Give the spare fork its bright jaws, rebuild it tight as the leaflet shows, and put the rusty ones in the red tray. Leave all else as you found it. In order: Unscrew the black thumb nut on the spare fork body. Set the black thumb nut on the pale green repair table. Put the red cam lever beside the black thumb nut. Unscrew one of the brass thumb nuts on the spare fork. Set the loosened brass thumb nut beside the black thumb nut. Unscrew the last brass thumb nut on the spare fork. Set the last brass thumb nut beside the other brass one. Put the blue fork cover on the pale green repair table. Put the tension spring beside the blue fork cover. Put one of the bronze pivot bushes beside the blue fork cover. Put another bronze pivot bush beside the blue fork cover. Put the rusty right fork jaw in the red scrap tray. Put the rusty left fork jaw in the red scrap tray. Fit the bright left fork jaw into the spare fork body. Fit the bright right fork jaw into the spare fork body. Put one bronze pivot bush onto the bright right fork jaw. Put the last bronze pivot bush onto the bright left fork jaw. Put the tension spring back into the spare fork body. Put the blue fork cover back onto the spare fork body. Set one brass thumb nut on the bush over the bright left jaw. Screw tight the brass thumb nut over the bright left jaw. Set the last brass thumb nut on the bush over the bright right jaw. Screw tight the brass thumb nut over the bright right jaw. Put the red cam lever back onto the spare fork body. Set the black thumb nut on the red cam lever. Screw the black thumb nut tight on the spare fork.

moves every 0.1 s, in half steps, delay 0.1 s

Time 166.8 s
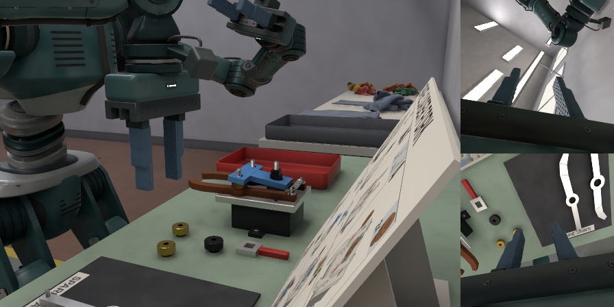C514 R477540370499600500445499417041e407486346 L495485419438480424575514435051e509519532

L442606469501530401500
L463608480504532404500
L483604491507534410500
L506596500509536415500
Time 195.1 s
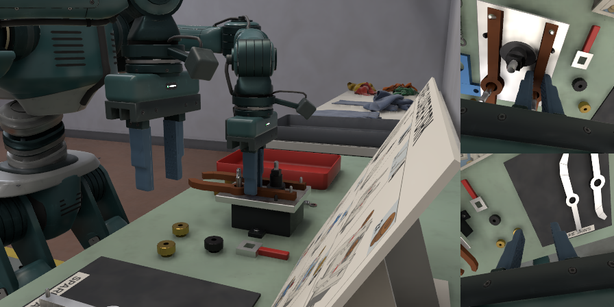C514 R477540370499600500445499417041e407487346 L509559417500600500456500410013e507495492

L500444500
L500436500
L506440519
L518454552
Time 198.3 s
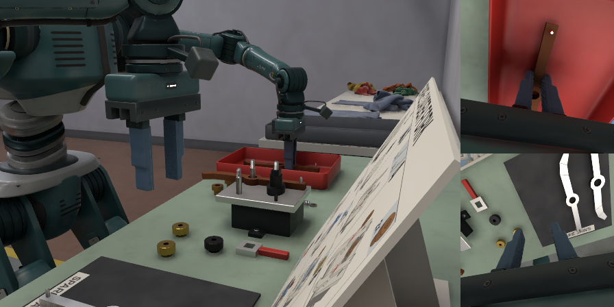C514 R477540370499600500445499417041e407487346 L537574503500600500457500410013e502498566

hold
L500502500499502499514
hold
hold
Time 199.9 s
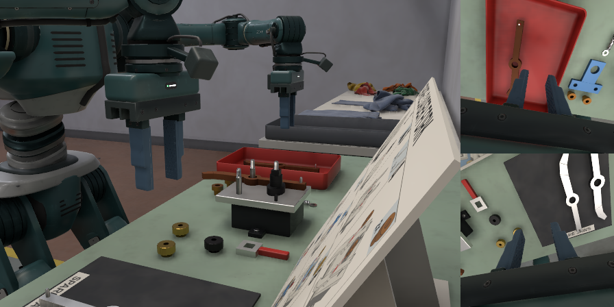C514 R477540370499600500445499417041e407487346 L533544488500600500456500410027e506489561

L461484378e533482397
L461494378500498500500
L461498378
L461504378
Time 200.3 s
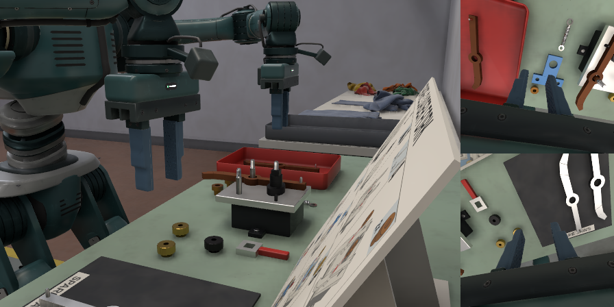C514 R477540370499600500445499417041e407487346 L525541462500600500457501410027e513485539

L461508378
L465516391
L471526410
L481540441
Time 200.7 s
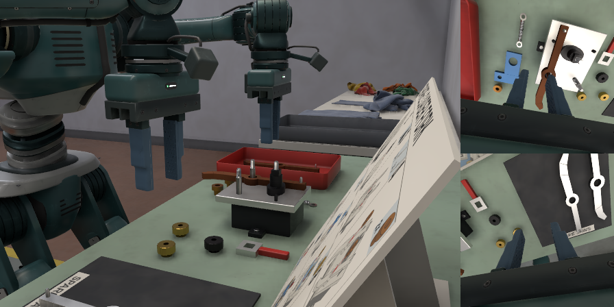C514 R477540370499600500445499417041e407487346 L517543437500600501457501410027e514486514

L493554474
L500558494499500501500
L503552500
L501542501
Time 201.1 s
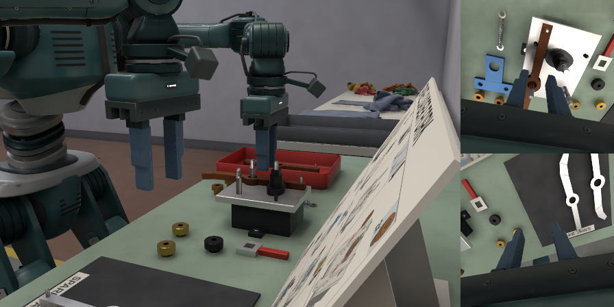C514 R477540370499600500445499417041e407487346 L516554431500600500457500410027e512492506

L500532503
L501520501
L500510500
hold
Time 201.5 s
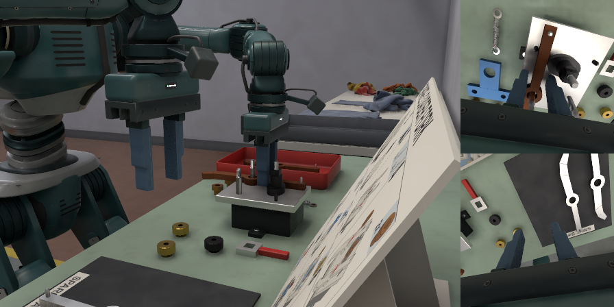C514 R477540370500600500445499417041e407487346 L516560431500600500457500410027e512495506

hold
hold
L501500501500500500473
hold
L500500500
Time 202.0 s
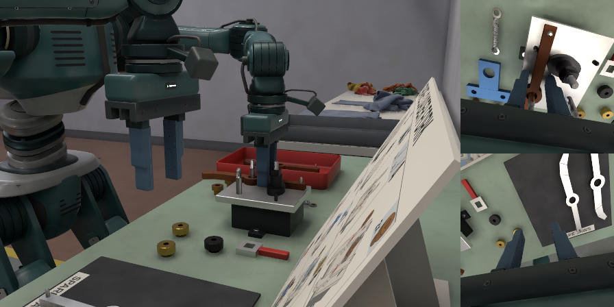C514 R477540370499600500445499417041e407487346 L516561431500600500457500410021e512496506

hold
hold
hold
L500492500
L500480500
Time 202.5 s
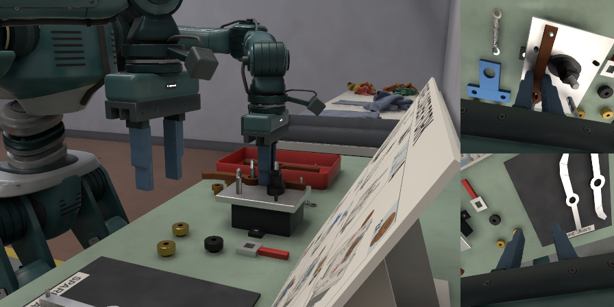C514 R477540370499600500445499417041e407487346 L516561431500600500457500410013e512496506

L500464500
L500454500
L500444500
L500436500
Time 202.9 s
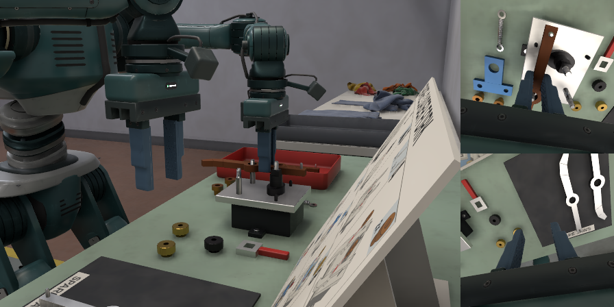C514 R477540370499600500445499417041e407487346 L516553431500600500457500410013e512492506

L505438520
L515450552e509466551
L524466589
L535480618
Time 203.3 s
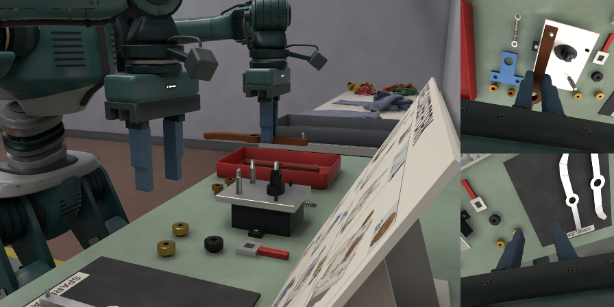C514 R477540370499600500445499417041e407487346 L518541439500600500457500410013e513486512

L540492632
L541500636
L538516633
L537536629503500500500
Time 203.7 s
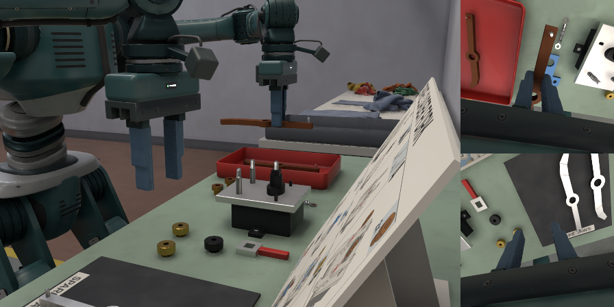C514 R477540370500600500445499417041e407487346 L526540467500600499457499410013e513485538

L532560612
L525582580e477526564
L515586549
L508570523
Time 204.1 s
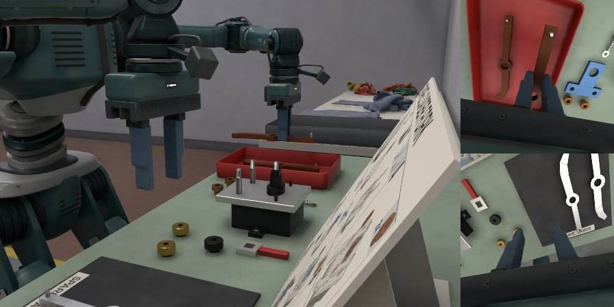C514 R477539370500600500445499417041e407487346 L532555489500600500457500410013e507491558

L501544507
L499518501
hold
hold
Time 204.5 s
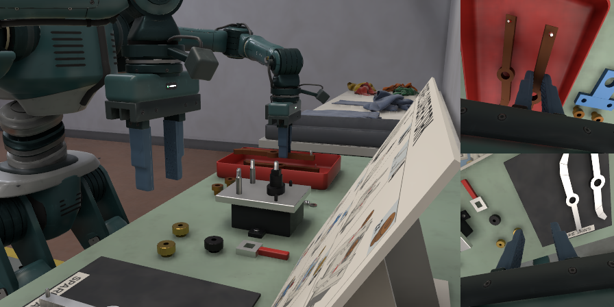C514 R477540370499600500445499417041e407487346 L532563490500600500457500410013e506494560

L501516501
L501534504
L500538506
L500530506
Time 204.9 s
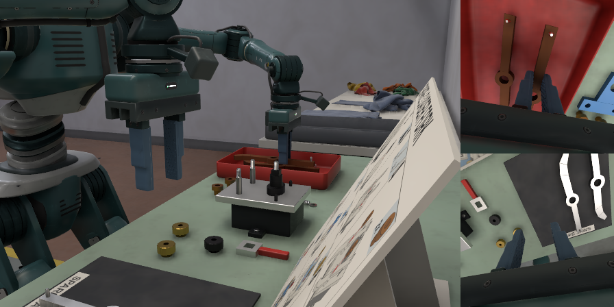C514 R477540370499600500445499417041e407487346 L532568491500600500457500410013e506496560

L501524504
L500522503
L499516501
L500510503
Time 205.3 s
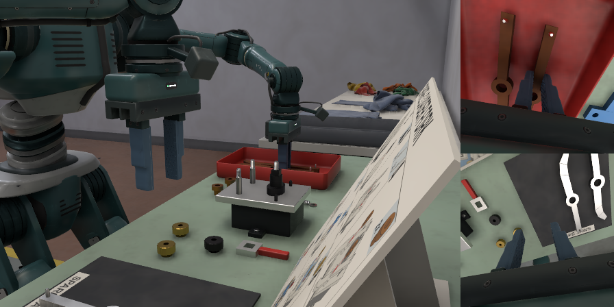C514 R477540370499600500445499417041e407487346 L532574492500600500457500410013e506498560

hold
L500502500
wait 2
R497500481500498500486 L500502500499500499514
R490500460500496500500 L500500500
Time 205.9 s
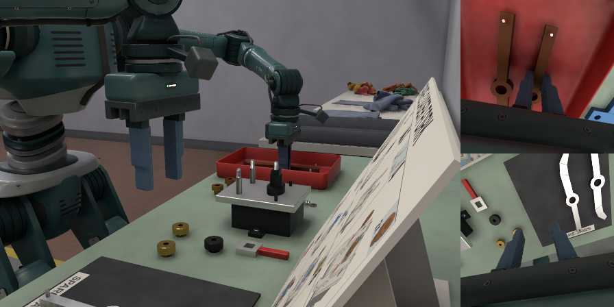C514 R477540370500600500445499417041e407487346 L532575492500600500457500410013e506499559

R484500438501494499500 L499486501
R481500423501492499500 L500466500
R477506404500490500500 L500452500
R475516396500490500500 L500444500
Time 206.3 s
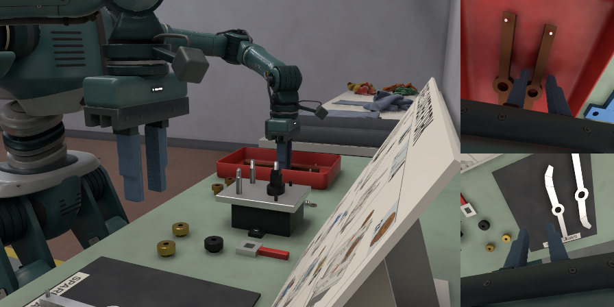C514 R474540357500600500448500414027e400488344 L532571492500600500457500410027e506498560

R477544404499492499500e475508499 L500432500
R482570421499492499500 L500420500e498466507
R488582449499492499500 L500414500e498462504
R493582474500492500500 L499414501
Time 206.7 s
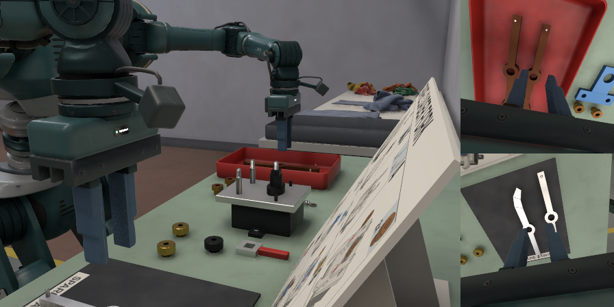C514 R469549337500600500455500411027e395490344 L532557492501600499457500410027e505492562

R496570490499494501500 L499430501
R500550497499496499500 L500450500
R500526500 L500474500
R500508500500498500500
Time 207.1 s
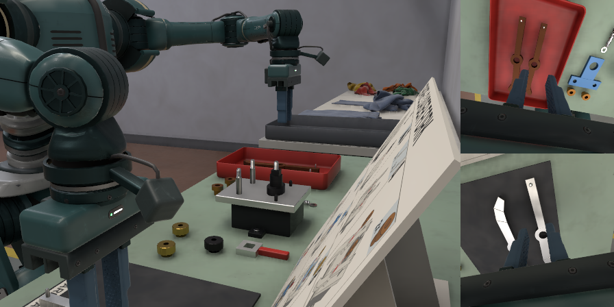C514 R468564333500600500459500409027e396494344 L532541492501600500457500410027e505487563

hold
hold
L500500500
hold
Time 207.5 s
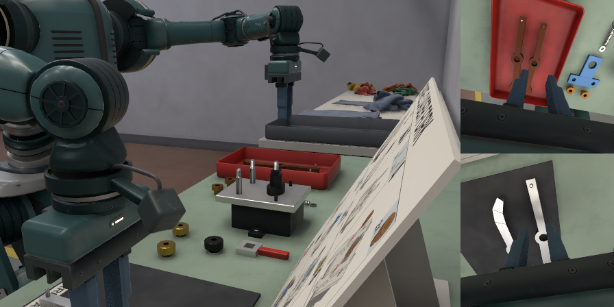C514 R468565333500600500460500408027e396494344 L532540492500600500457500410027e505486563

R497504497
R492512494
R489524494
R494534497
R500536500
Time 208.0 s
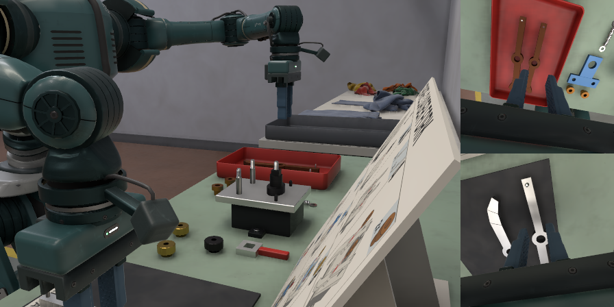C514 R467567332500600500460500408027e395495344 L532540492500600500457500410027e505486563

R501530501
R500518500
hold
hold
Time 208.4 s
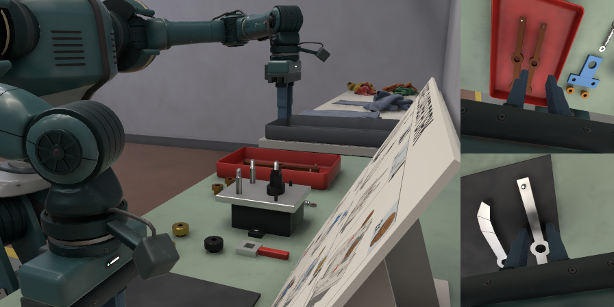C514 R467574332500600500460500408027e396497344 L532540492500600500457500410027e505486563

hold
R500500500500500500473
hold
hold
hold
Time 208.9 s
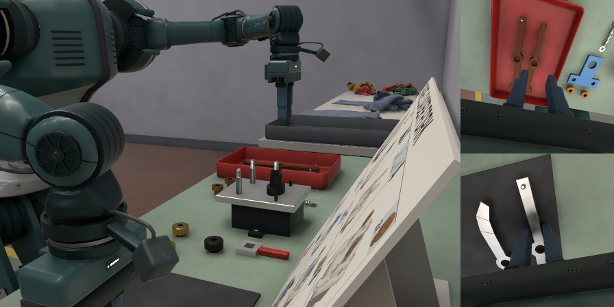C514 R467574332500600500460500408014e396497344 L532540492500600500457500410027e505486563

hold
hold
R500488500
R500464500
R503438503
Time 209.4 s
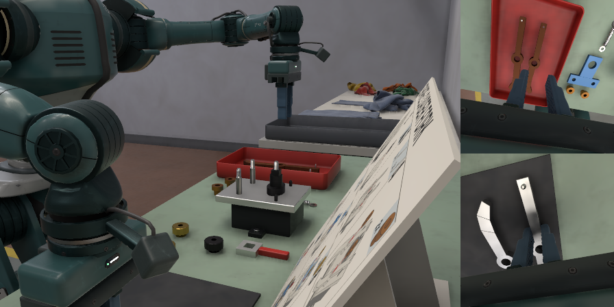C514 R467572332500600500460500408014e396497344 L532540492500600500457500410027e505486563

R504420510
R514410528
R527406554
R540416580
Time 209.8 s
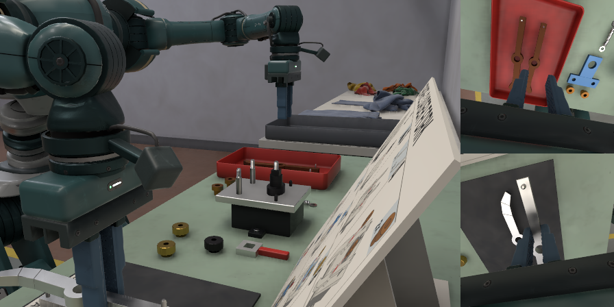C514 R469555336500600500460500409014e394493344 L532540492500600500457500410027e505486563

R548434597
R552454607e560476510
R556468611500502500500
R557478613
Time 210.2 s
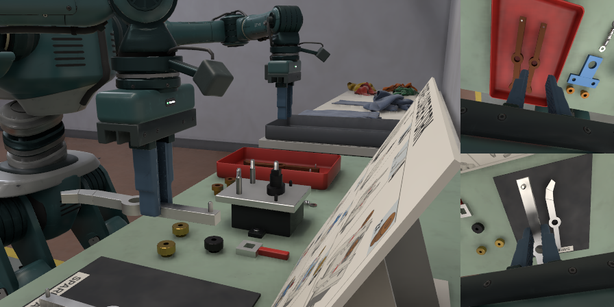C514 R480542358500600500459500409014e404488345 L532540492500600500457500410027e505486563

R557486616
R557494616501500501500
R557498616
R559500614500500500500
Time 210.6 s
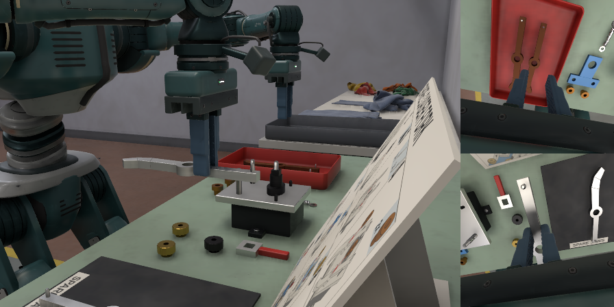C514 R492540383500600500458500409014e422486351 L532540492500600500457500410027e505486563

R557500616
R557504616e585494566
R559508614
R556510609500502500500
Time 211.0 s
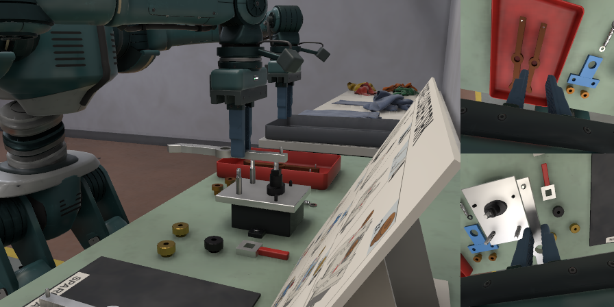C514 R505540409500600500458500409014e441486364 L532540492500600500457500410027e505486563

R548516597
R538522577
R526526549
R516520526
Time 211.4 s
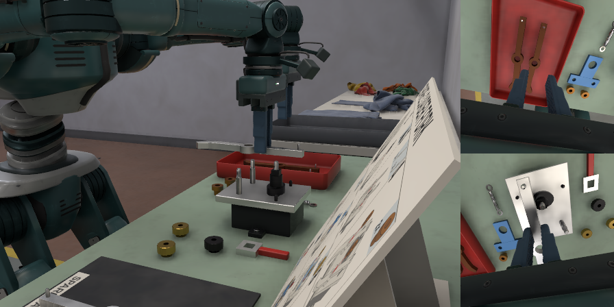C514 R515545428500600499457499409014e456487381 L532540492500600500457500410027e505486563

R505510509
hold
R499498499
R500498500
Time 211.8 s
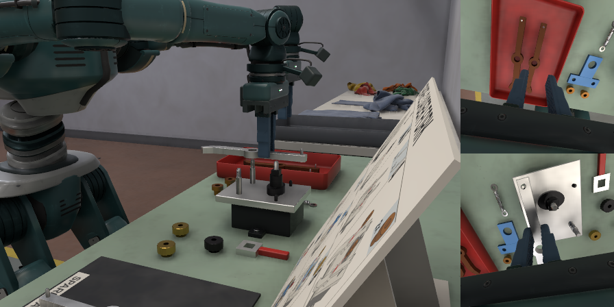C514 R516547430500600500458500409014e457489384 L532540492500600500457500410027e505486563

R500500500
R499502499
R499510499
R500520500
R500526500
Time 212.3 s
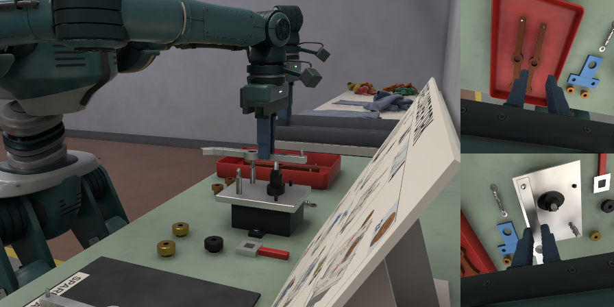C514 R516548430500600500458500409014e457489384 L532540492500600500457500410027e505486563

R500528500
R500526500
R500522500
R500514500
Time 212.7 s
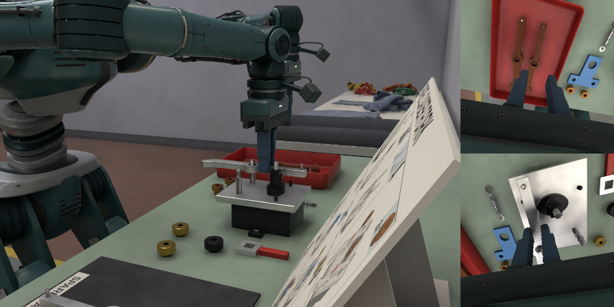C514 R516554430500600499458499409014e458493384 L532540492500600500457500410027e505486563

R500506500
hold
hold
R499500501503498500500
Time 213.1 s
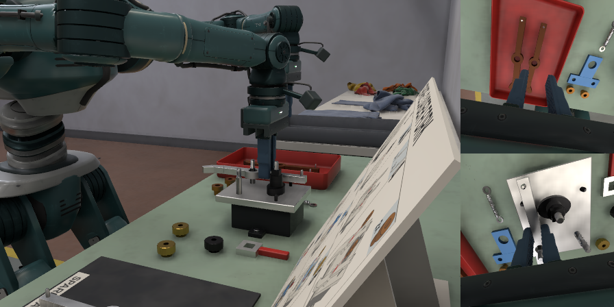C514 R516557430500600500458500409014e458494384 L532540492500600500457500410027e505486563

R500504503
R499508501
R500512500
R500512500500502500500
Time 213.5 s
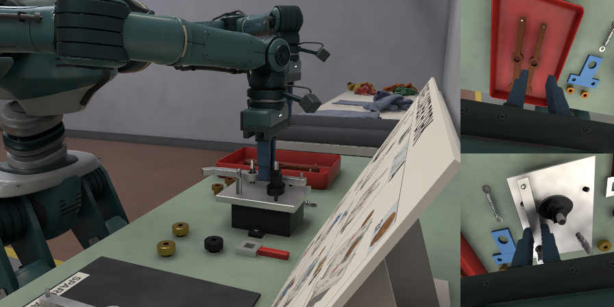C514 R516558431500600501458501409014e457495384 L532540492500600500457500410027e505486563

R500510500
hold
hold
R500502500500500500514
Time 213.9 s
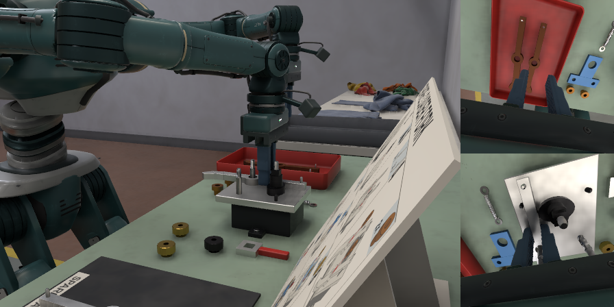C514 R516560431500600501458501409014e457496384 L532540492500600500457500410027e505486563

hold
hold
hold
R500498500
R499486499
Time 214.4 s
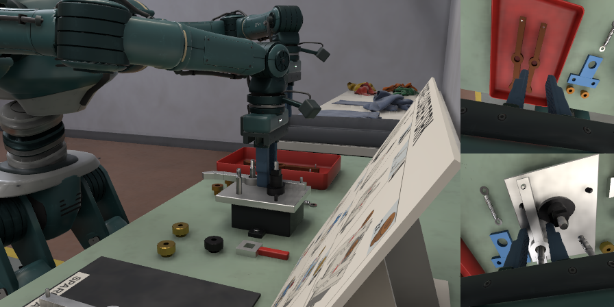C514 R516560431500600501458501409028e457496384 L532540492500600500457500410027e505486563

R500472500
R500462500
R500456500
R500450500
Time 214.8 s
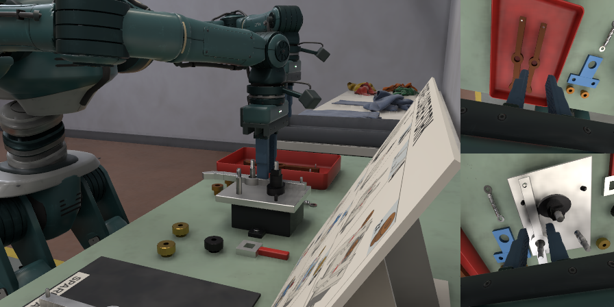C514 R516555431500600501458501409028e457493384 L532540492500600500457500410027e505486563

R496448496499504501500
R478454474499526501500
R461466449500550500500
R442478423501576501500
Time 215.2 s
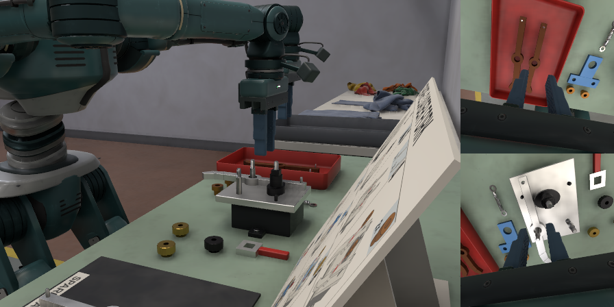C514 R514544428500600500450500413028e456488381 L532540492500600500457500410027e505486563

R429486408501594501500
R424494402499600501500
R424498402499600501500e408490424
R422498400500602503500
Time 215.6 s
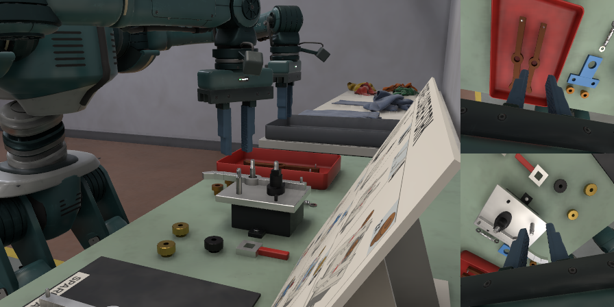C514 R500541409501600500408501461028e441486363 L532540492500600500457500410027e505486563

R422500400501602501500
R422504400500602503500
R422508400500602503500
R424516402499600501500
